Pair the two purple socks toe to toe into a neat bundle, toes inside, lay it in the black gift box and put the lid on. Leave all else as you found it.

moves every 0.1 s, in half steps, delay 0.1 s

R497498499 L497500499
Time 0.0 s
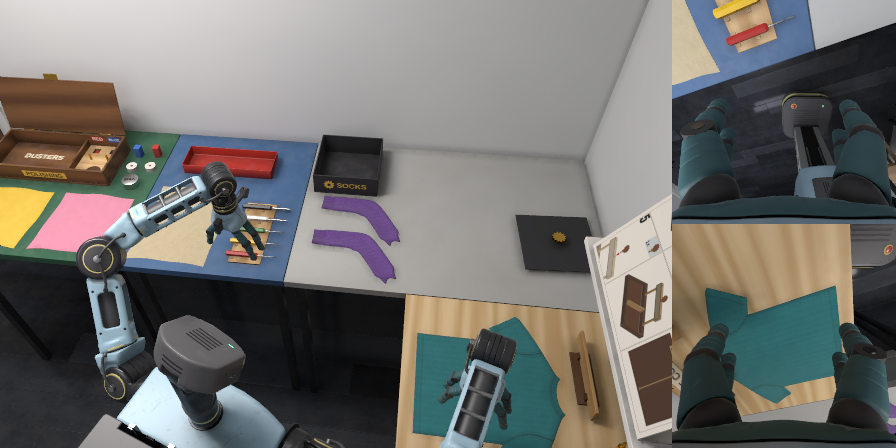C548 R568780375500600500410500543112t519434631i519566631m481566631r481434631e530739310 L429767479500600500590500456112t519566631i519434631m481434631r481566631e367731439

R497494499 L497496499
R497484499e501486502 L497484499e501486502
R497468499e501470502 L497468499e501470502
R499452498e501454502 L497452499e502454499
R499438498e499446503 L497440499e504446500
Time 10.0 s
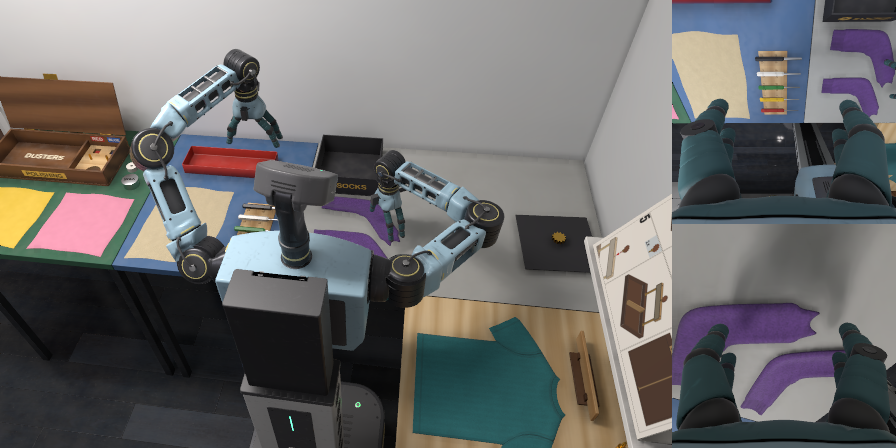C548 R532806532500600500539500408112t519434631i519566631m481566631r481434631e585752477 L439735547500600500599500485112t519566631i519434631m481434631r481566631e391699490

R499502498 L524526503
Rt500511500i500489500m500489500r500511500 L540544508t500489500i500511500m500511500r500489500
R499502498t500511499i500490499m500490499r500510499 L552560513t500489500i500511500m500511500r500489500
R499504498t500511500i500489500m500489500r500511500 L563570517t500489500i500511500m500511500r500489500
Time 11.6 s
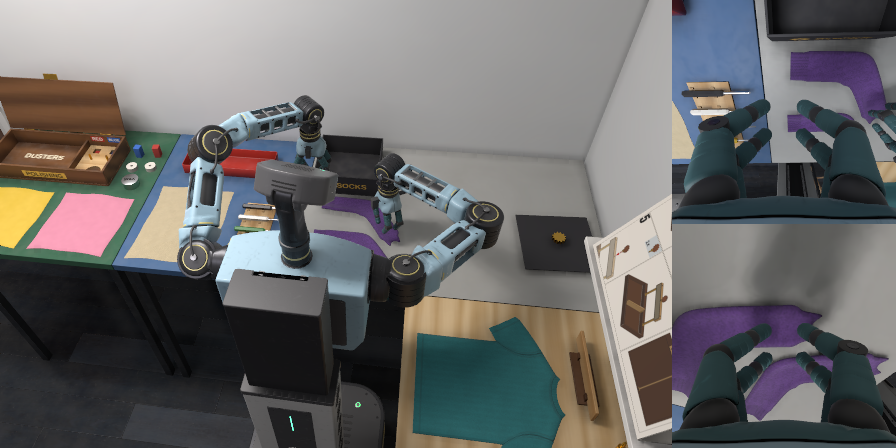C548 R532809532500600500539500408023t519481631i519520631m481520631r481480631e585753477 L478780558500600499599500483024t519520631i519480630m481480630r481521630e419713509

L561582518t500501501i500499501m500499501r500501501
R499502498500498500500 L549584517502502499500
R497502499 L538586516t500503501e541572517
R496502497 L523586515
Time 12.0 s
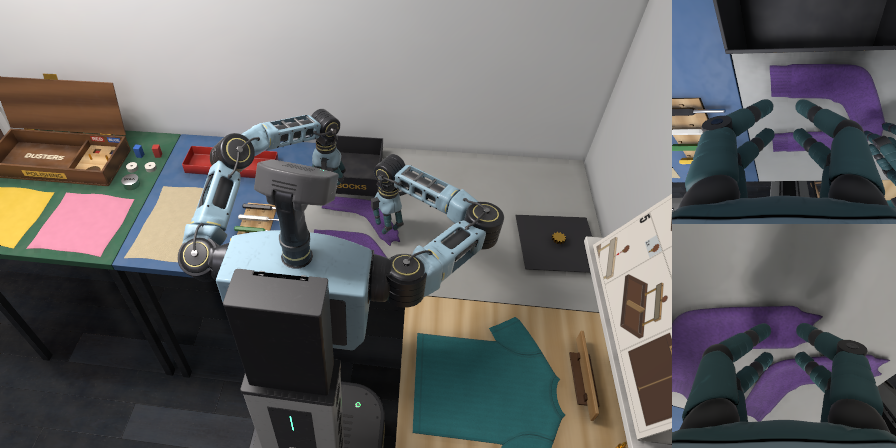C548 R532810532500600500539500408026t519479631i519521631m481521631r481479631e585754477 L488794562500600499598500483023t519520631i519481631m481481631r481520631e430722512

R496502497 L511584512
R499502498 L503572510i500499500m500499500
R499502498 L501554506
L499534503
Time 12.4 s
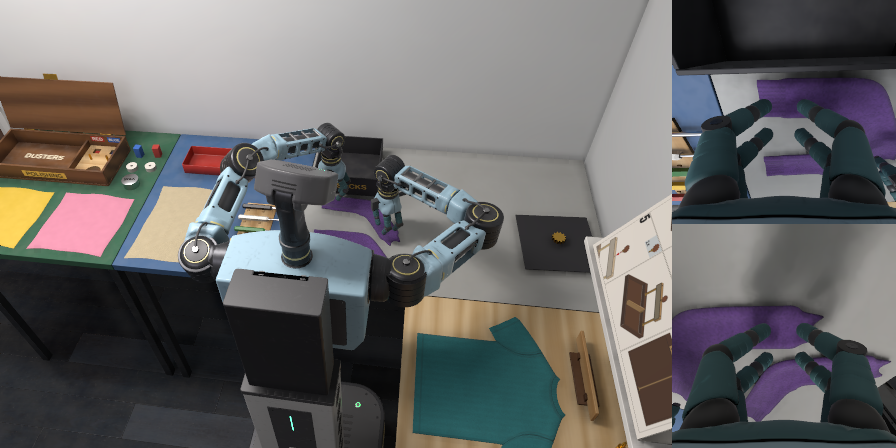C548 R532810532500600500540500408026t519479631i519521631m481521631r481479631e585754477 L491807564500600499598500482026t519521631i519479631m481479631r481520631e435732515

hold
hold
hold
hold
hold
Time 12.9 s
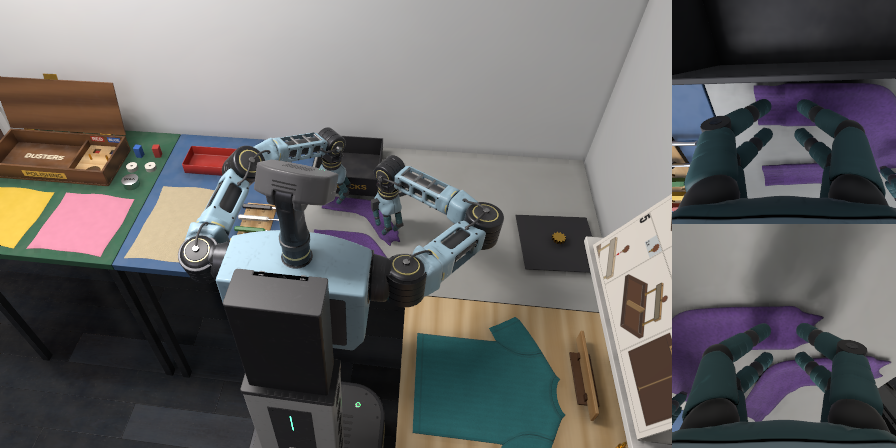C548 R532810532500600500540500408026t519479631i519521631m481521631r481479631e585754477 L491810564500600500598500482026t519521631i519479631m481479631r481520631e435735515

hold
L496498497
R497498499 L495498496
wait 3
R504512500 L497512499500498500500
